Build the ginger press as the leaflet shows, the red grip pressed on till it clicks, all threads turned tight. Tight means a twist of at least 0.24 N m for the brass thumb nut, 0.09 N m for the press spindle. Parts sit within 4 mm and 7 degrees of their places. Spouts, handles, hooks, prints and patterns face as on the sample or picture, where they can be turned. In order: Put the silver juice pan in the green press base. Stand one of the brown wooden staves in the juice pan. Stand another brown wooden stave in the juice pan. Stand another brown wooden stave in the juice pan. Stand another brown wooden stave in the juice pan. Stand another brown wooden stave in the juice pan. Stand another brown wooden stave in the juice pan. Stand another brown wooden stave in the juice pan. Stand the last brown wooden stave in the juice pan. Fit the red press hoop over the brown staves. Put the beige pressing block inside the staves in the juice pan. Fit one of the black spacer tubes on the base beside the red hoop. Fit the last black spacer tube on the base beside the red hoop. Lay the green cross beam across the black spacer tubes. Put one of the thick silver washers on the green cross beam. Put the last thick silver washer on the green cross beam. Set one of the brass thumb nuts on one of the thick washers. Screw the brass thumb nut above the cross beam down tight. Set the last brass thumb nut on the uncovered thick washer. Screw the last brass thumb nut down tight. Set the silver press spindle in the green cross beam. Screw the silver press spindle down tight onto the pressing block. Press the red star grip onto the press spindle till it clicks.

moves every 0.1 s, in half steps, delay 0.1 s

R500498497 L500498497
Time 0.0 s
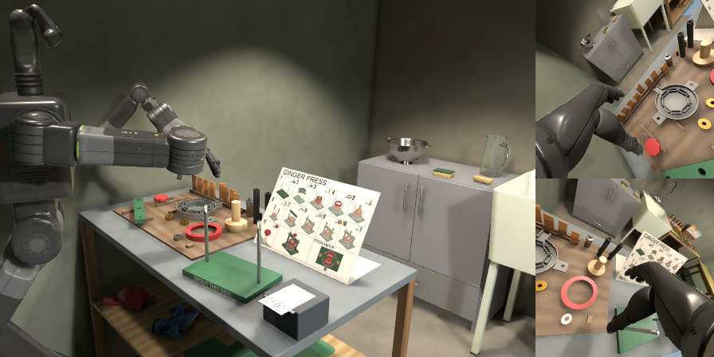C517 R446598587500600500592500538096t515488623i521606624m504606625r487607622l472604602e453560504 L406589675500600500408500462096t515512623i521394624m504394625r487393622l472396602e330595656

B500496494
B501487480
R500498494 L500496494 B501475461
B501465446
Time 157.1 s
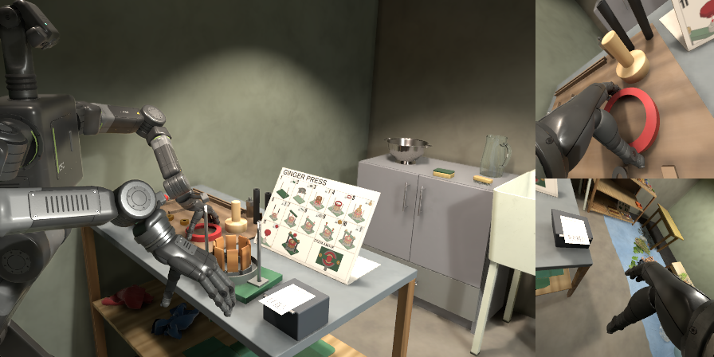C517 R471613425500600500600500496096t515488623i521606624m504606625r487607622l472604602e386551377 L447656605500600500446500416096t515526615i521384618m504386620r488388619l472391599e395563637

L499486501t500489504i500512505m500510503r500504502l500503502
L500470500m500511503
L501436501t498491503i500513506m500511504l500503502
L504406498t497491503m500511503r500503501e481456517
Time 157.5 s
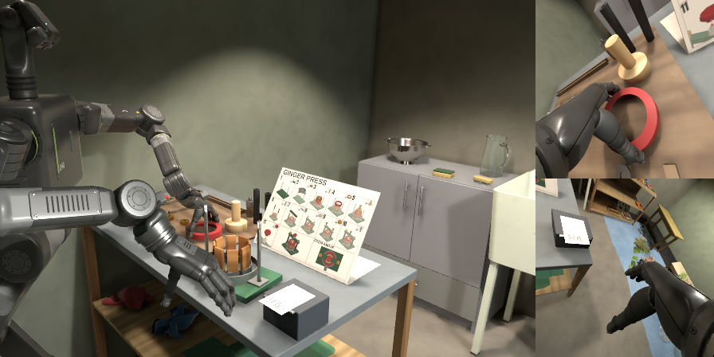C517 R471613425500600500600500496096t515488623i521606624m504606625r487607622l472604602e386551377 L446652605500600500446500416096t517523617i521384618m504386621r488390620l472394601e394562638

L519392485501502499500e493452510
L539402468501506499500e520460491
L570426445500512500500e553468471
L593452426499516501500t497491502i499512504e578476450
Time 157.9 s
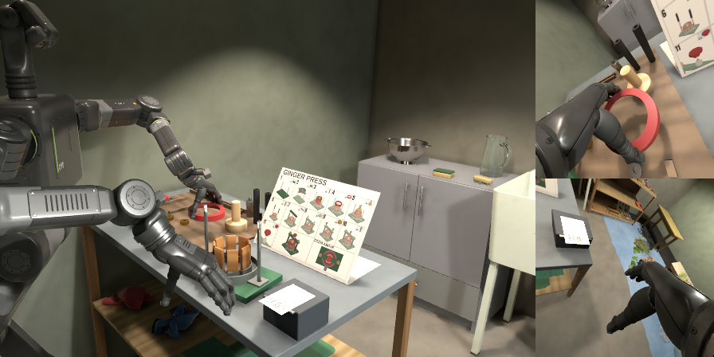C517 R471613425500600500600500496096t515488623i521606624m504606625r487607622l472604602e386551377 L452633601501600500444500417096t516523617i521384619m504386622r487391620l472395602e394554639

L608464413500518500500e590484434
L611464410500516500500
L610468411500516500500t496493502i500513505r501503501
L604464411499518499500
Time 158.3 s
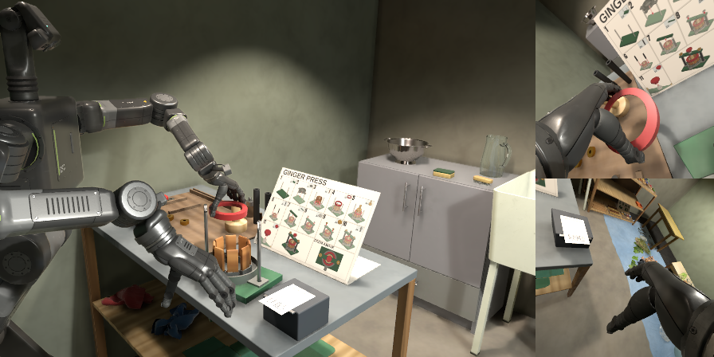C517 R471613425499600500600501496096t515488623i521606624m504606625r487607622l472604602e386552377 L473626584499600500434500424096t516522617i521384618m504386622r487390620l472395602e410551627

L584468406500518497500e563490417
L556472398500520497500e552488422
L513478385500522497500e542492430
L475486376500524500500t496494501m501511502r501504501e533502440
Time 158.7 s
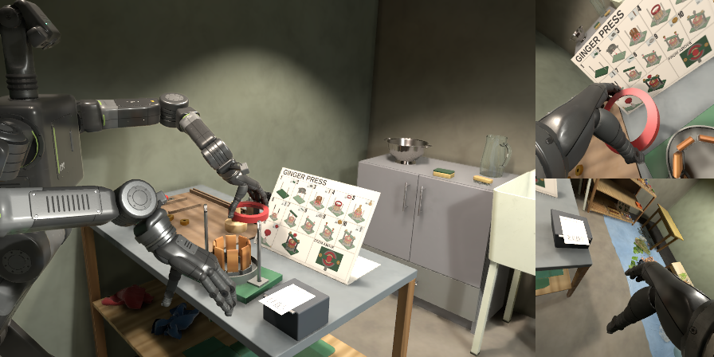C517 R472613425500600500600500496096t515488623i521606624m504606625r487607622l472604602e386551377 L489621564500600500425500434096t515523617i521384619m504386622r488390620l472395602e424549611

L452488371500526500500e531502436
L448494375499524499500e527500437
L455512399499520499500e523508442
L469530429499514499500e517520450
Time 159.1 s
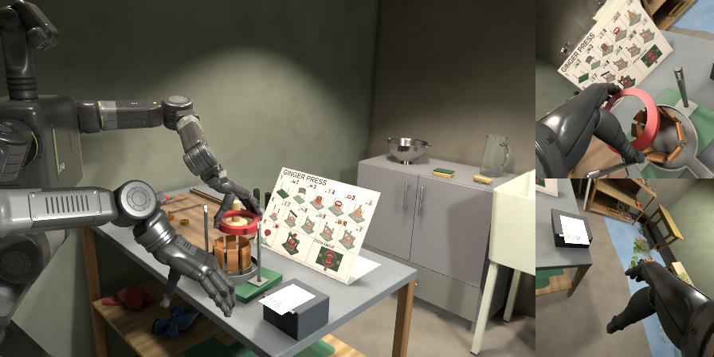C517 R471613425500600500600500496096t515488623i521606624m504606625r487607622l472604602e386552377 L481620539500600500415500447096t515522617i522384619m505386622r488390620l472395602e430549598

L484538465500508500500e509528470
L494528489e504522484
L499516501t497494502i498514505e501508496
hold
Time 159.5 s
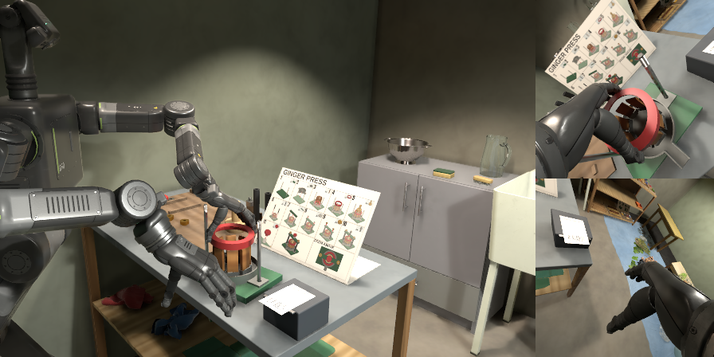C517 R471613425500600500600500496096t515488623i521606624m504606625r487607622l472604602e386551377 L478627532500600500413500452096t515522617i522384619m505386622r488390620l472395602e432553591

hold
hold
hold
hold
L497496503
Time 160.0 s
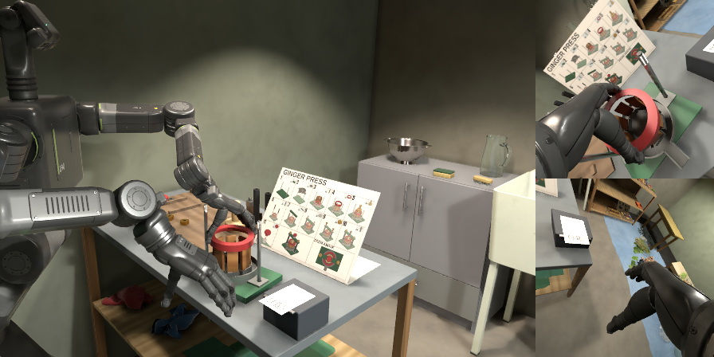C517 R471613425500600500600500496096t515488623i521606624m504606625r487607622l472604602e386552377 L478627531500600500412500452096t515523617i521385619m505386622r488391620l472395602e432553591

hold
L494496503
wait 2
Lt498493502m500511502r500505502
hold
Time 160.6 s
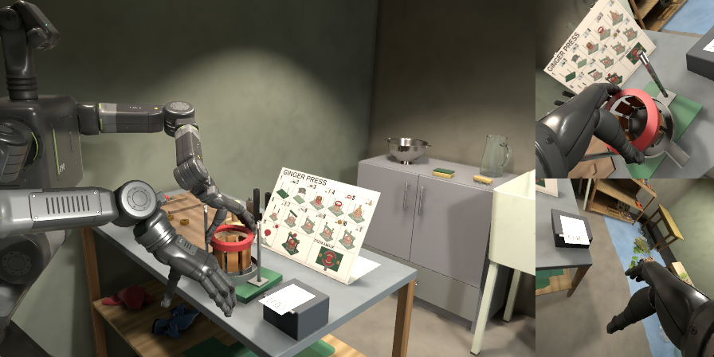C517 R471613425500600500600500496096t515488623i521606624m504606625r487607622l472604602e386552377 L478627532501600500413500452096t515523617i521385619m504386622r488391620l472395602e432554591

L499496501496500499500
L499500504491500495500
L499506507490500493500r501506502
L497512506491500495500
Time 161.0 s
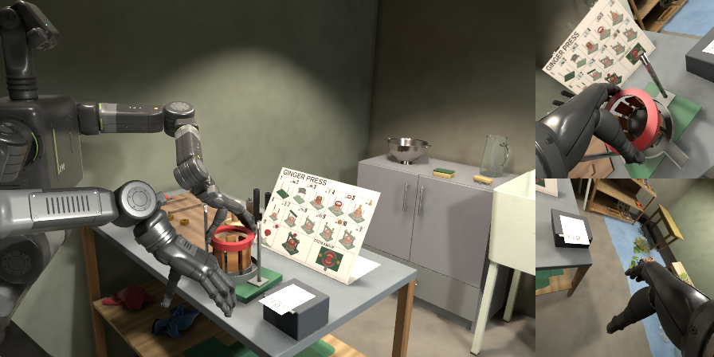C517 R471613425500600500600500496096t515488623i521606624m504606625r487607622l472604602e386552377 L478628532502600497413500451096t516523617i521385619m504386622r487391621l472395602e432554593

L497514503493500496500
L499516501497500497500
L499514501
L499510501
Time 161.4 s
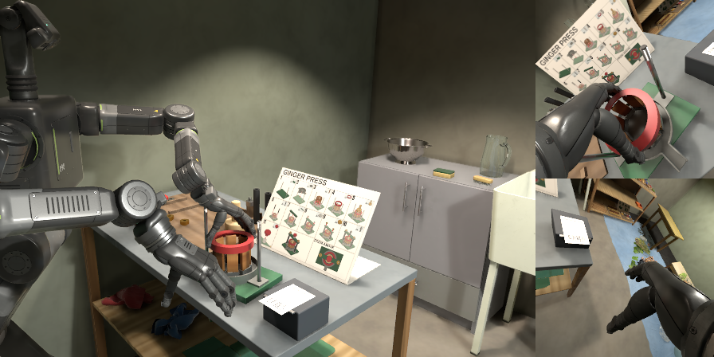C517 R471613425500600500600500496096t515488623i521606624m504606625r487607622l472604602e386552377 L478631532505600493413501452096t516523617i521385619m504387622r487392621l472395602e431557595

L497504503
L497500503
hold
Lt496493502i500514505
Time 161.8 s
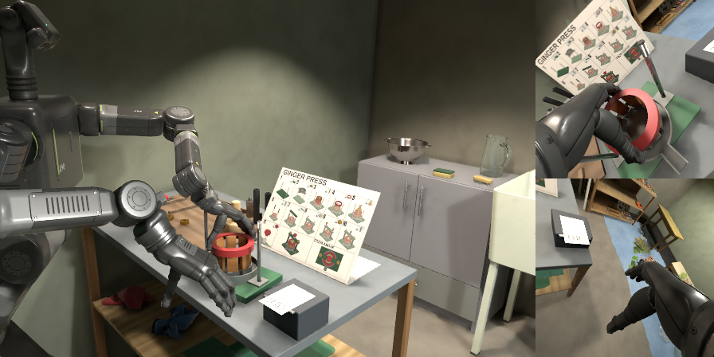C517 R471613425500600500600500496096t515488623i521606624m504606625r487607622l472604602e386552377 L478633532505600493413501451096t516523617i521385619m504387622r487392621l472395602e431558595

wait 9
Lt496493502r502505501
hold
hold
Lt500494503i499510504m500508502r501504501
Lt498498501i500503502m500503501r500501501
Lt500500499i500499500m500499500r500499500
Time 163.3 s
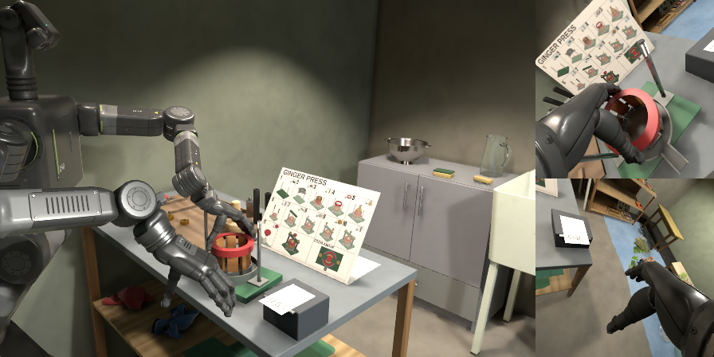C517 R471613425500600500600500496096t515488623i521606624m504606625r487607622l472604602e386552377 L478633532505600493413501451096t516525617i521385619m504387622r488392621l472395602e431558595

Lt498500500i500498499m500498499r500498499l500498499
Lt500501498i500499498m500498498r500498498l500497498
L499496501t498502498i500498498m500498498r500498498l500497498
L499486501t502505496i500495496m500493495r500493496l500493495
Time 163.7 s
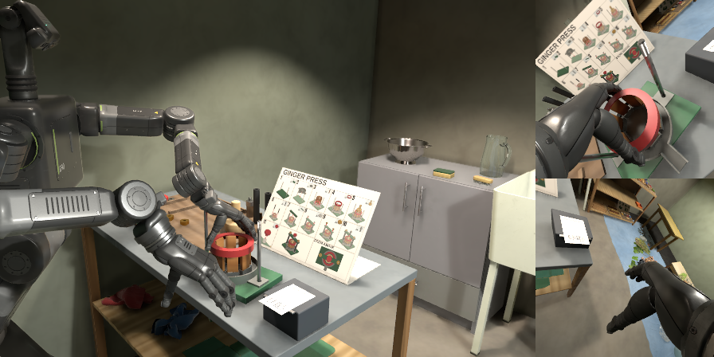C517 R471613425500600500600500496096t515488623i521606624m504606625r487607622l472604602e386552377 L478633532505600493413501451096t516526616i522383618m504384621r488389620l472393600e431558595

L499472501t499506495i500494495m500492494r500489492l500489491
L499460504t500503498m500494495r500489492e500470506
L499454507t499500500i499499498m500498497l500493494
L497466509t500498502
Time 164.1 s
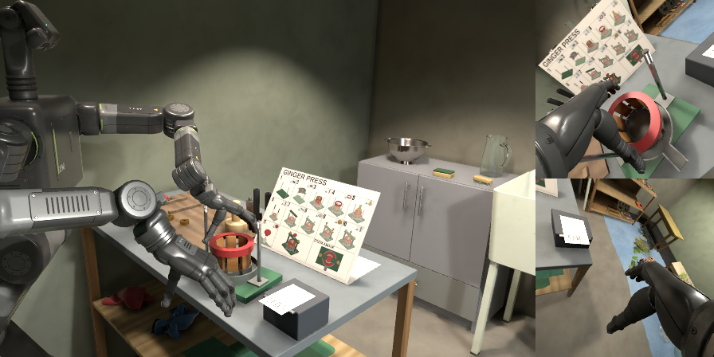C517 R471613425500600500600500496096t515488623i521606624m504606625r487607622l472604602e386552377 L478627532505600493413501451096t515531612i522377613m504376615r488378612l472383592e431555595

L497486509
Lt500499500
L499498504
hold
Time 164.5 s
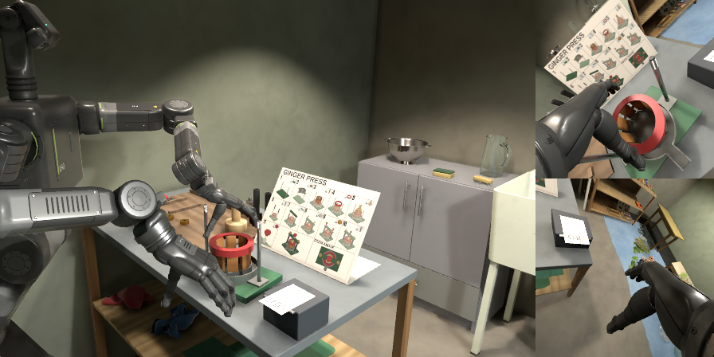C517 R471613425500600500600500496096t515488623i521606624m504606625r487607622l472604602e386552377 L478625534505600493413501451096t515530613i521377613m504377614r488376611l472382591e430553597

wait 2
Li500501501
Lt500497503i501504504m500503502r500509504l499500500
Lt502491507i502510509m501508506r499541506l501520512
Lt501487509i503514510m502513509r501576482l505557511
Lt501487507i502514508m502514509r502571457l507575484
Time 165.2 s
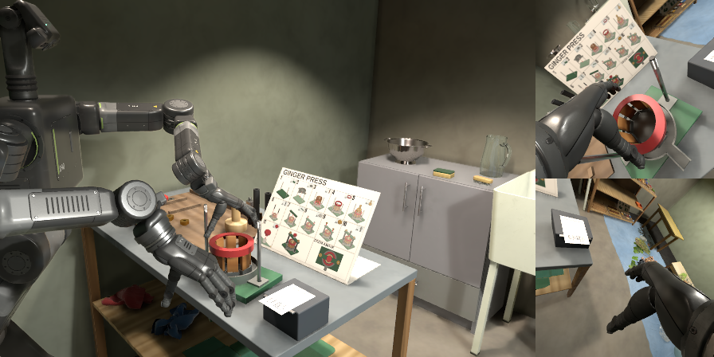C517 R471613425500600500600500496096t515488623i521606624m504606625r487607622l472604602e386552377 L478624534505600493413501451096t516526616i522380617m504380616r487389615l471385595e430552597

Lt501491504i501509504r502542452l506557456
Lt499495502r501511474l503525460
Lr501501493l501504480
Lt498499500r501500498l501500495
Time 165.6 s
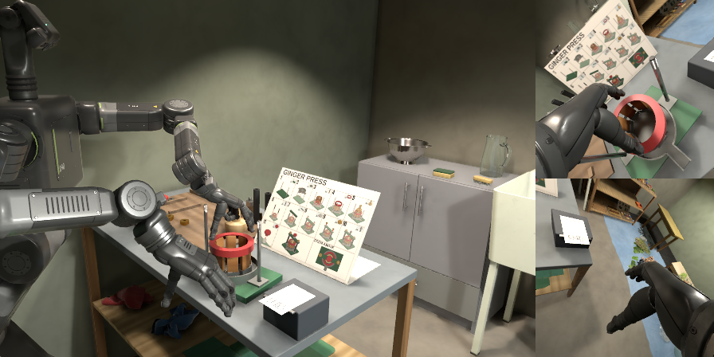C517 R471613425500600500600500496096t515488623i521606624m504606625r487607622l472604602e386552377 L478624534505600493413501451096t517513623i524394624m506393625r489460571l478461566e430552597

L497496511t499490501i500505501m500506500r501500496l501500497
L496492527t499487501i500511501m500511500r500500496
L497484555t500485502i500512501m500512500
L496476588501498501500t500490501i500512500m500512500
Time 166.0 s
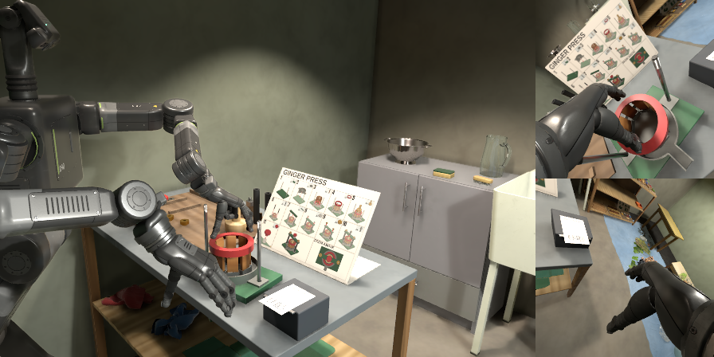C517 R471613425500600500600500496096t515488623i521606624m504606625r487607622l472604602e386552377 L478624536505600493413501452092t515506624i524400625m506399625r490460567l479461560e430552599

L495470615503498503500i500511500m500512500e455470582
L493468626503498503500i500511500m500512500e444468588
Re500496500 L493468629503498503500t500500498i500511500m500512500e434470589
L493476629503498503500t500494499i500505500m500505500e430480588
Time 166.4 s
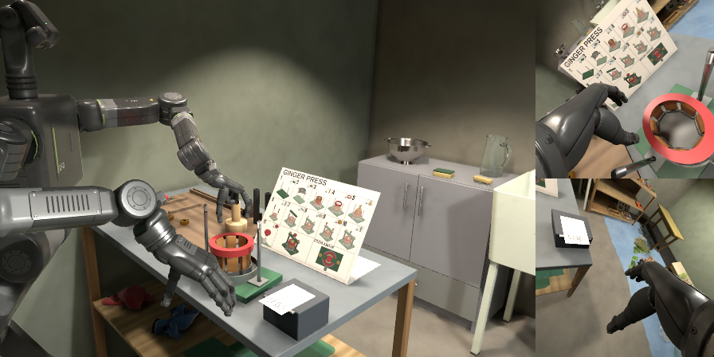C517 R471613425500600500600500496096t515488623i521606624m504606625r487607622l472604602e386551377 L477619556504600495413501451066t515495625i524415626m506414625r490460567l479461560e421547615

L493488629503498503500t500490500i500505500m500505500e427488577
L493502632504498501500t500490500e425498570
L493518632504498501500t500498500i500504500m500505500r500500499l500499499e428506561
L493530632503496503500t500500499i500501500m500501500l500499500e430512552
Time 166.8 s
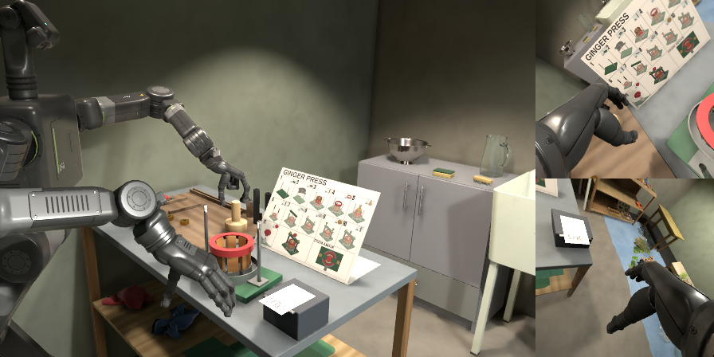C517 R471613425500600500600500496096t515488623i521606624m504606625r487607622l472604602e386551377 L476616581502600497414500450051t515487625i524422626m506422625r490460567l479461560e406545630

L494534627t500499500i500501500m500501500e437512542
L496534623501498501500t501491499i500503499m500502499r500500499l500500499
L495528603503498500500t500497500i500499500m500499500r500500501l500501500
L496520574
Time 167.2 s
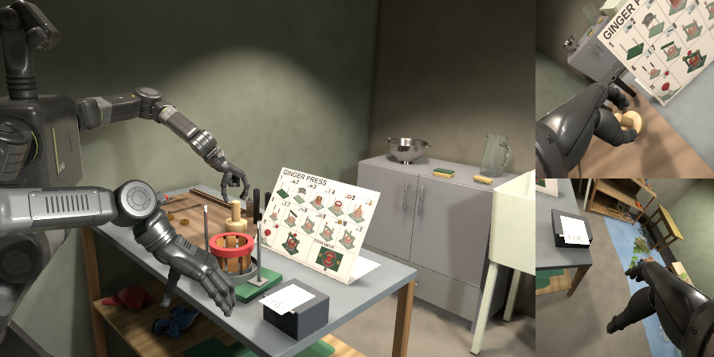C517 R471613425500600500600500496096t515488623i521606624m504606625r487607622l472604602e386552377 L475623607501600498415500448046t515485624i524424625m506424625r490460566l479460559e393547639

L498510542503498500500r500500501l500500501
L499504518
hold
hold
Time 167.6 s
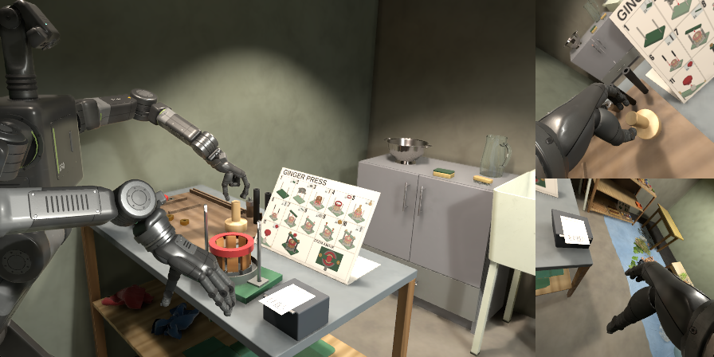C517 R471613425500600500600500496096t515488623i521606624m504606625r487607622l472604602e386552377 L474626617500600500415500447046t515484624i524423626m506423625r490460567l479461560e389549642

hold
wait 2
L500498497
hold
hold
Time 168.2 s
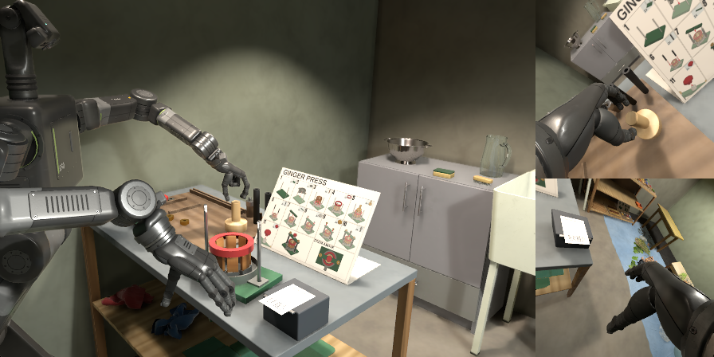C517 R471613425500600500600500496096t515488623i521606624m504606625r487607622l472604602e386552377 L474626617500600500415500447046t515484624i524423626m506423625r490460567l478461560e389549642

hold
L500508500
L501518501500502500500
L501528501
L499532501
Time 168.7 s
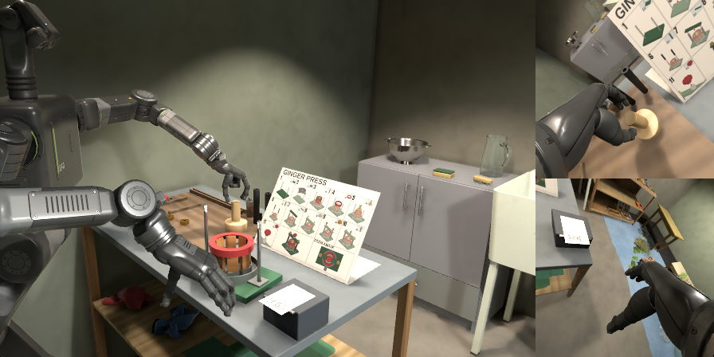C517 R471613425500600500600500496096t515488623i521606624m504606625r487607622l472604602e386552377 L474628617500600500415500447046t515484624i524423626m506423625r490460567l478461560e389549641

L499528501
L499518501
L500506500500500500500
hold
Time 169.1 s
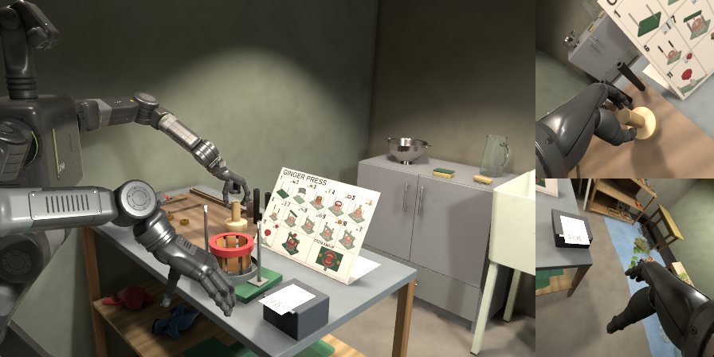C517 R471613425500600500600500496096t515488623i521606624m504606625r487607622l472604602e386552377 L474633617500600500415500448046t515484624i524423626m506423625r490460567l478461560e390552641

hold
hold
Lt500495500i500505500m500505500
hold
Lt500495500i500505500m500505500
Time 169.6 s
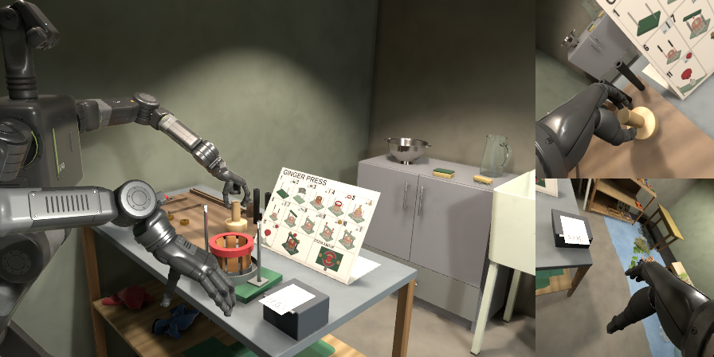C517 R471613425500600500600500496096t515488623i521606624m504606625r487607622l472604602e386552377 L474633617500600500415500448042t515482624i524425626m506425625r490460567l478461560e391552641

Lt500496500i500506500m500505500
Lt500496500i500506500m500505500
Li500506500m500505500
Lt500496500i500506500m500505500
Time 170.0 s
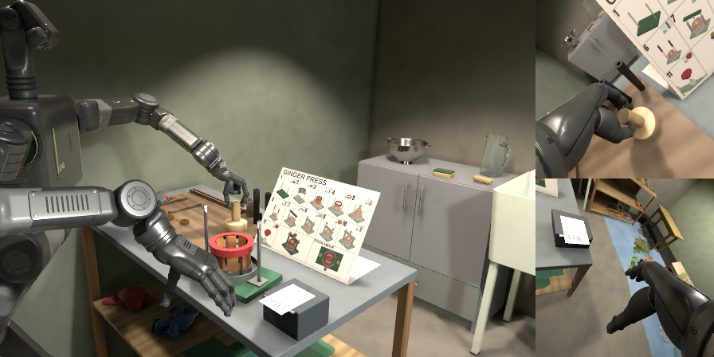C517 R471613425500600500600500496096t515488623i521606624m504606625r487607622l472604602e386552377 L474633617500600500415500448030t515477624i524432626m506431625r490460567l478461560e391552641

Lt500496500i500506500m500505500
Lt500496499i500503499m500502499r500500499
Lt501485496i499507497m500506497r500500497l501500498
Lt502474492i498511496m499511495l501500497
Lt503472491i498513496m499513495r500500497
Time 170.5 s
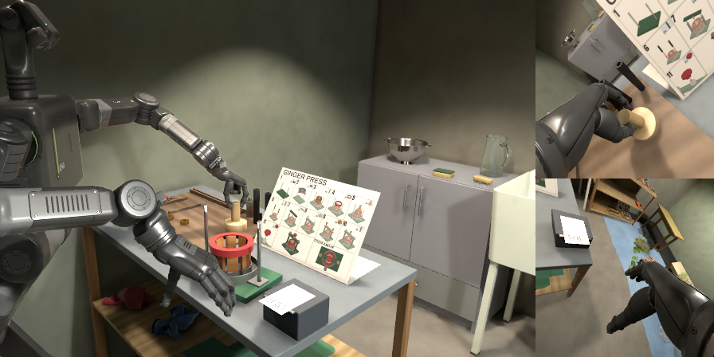C517 R471613425500600500600500496096t515488623i521606624m504606625r487607622l472604602e386552377 L474633617500600500415500448026t515476624i524435625m506433625r490460566l479461560e391552641

L499492501t503472491i498514496m499514495r500500497l501500497
L499480501i498515496r500500497e500488500
L501458490i498515495r500500497l500500498e500480500
L502432472r500500497l500500498e504470498
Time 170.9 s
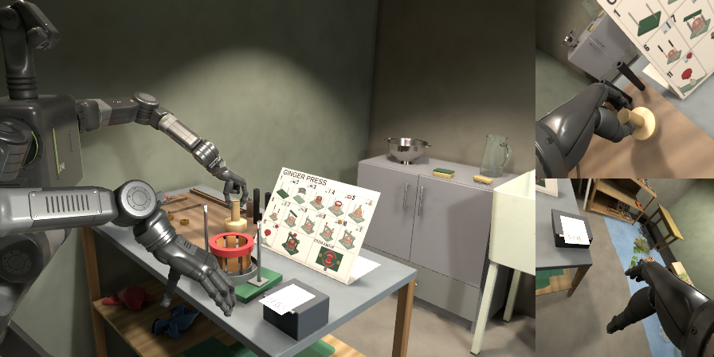C517 R471613425500600500600500496096t515488623i521606624m504606625r487607622l472604602e386552377 L474633617500600500415500448024t515474624i524436625m505434625r490460562l479461556e390551641

L502418441
L502416411i497513495r500499497l500499498
L503420390
L503424381e560462458
